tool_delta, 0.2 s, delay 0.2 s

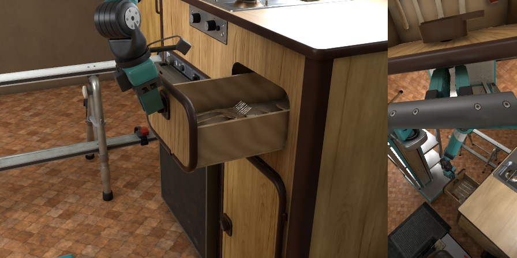R -88 370 895, 28 95 12, 39 0 -92, 12. Camera 1056, 0 43 90, 100 1 0

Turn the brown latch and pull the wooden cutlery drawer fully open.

R439499482500498499490
